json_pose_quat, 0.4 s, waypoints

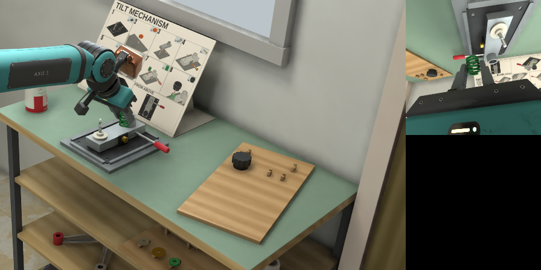R 529 -12 136, 55 -1 -84, 1 100 -1, 29. Camera -688 -955 962, 75 44 -49, 55 -83 10
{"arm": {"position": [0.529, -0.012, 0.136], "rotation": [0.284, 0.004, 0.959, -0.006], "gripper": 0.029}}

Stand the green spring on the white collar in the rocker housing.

{"arm": {"position": [0.521, 0.062, 0.148], "rotation": [0.294, -0.064, 0.953, 0.019], "gripper": 0.024}}
